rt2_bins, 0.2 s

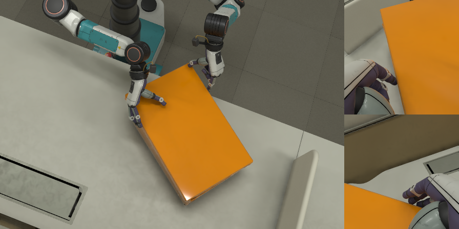R 557 339 981, 22 76 -61, 89 -42 -19, 93, tips 15 -10 122, 21 103 119, 4 105 123, -13 106 119, -27 95 101. L 350 453 966, 24 -36 -90, -52 -83 19, 65, tips 15 10 122, 16 -105 118, 7 -37 87, -9 -32 79, -18 -32 71. Camera 996 452 2278, -34 -3 -94, -35 93 9

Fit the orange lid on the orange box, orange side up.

0 128 134 121 127 129 130 0 128 128 128 128 128 128 128 128 128 128 128 128 128 128 128 127 133 122 128 127 131 83 128 128 128 128 129 129 128 128 128 128 128 128 128 128 128
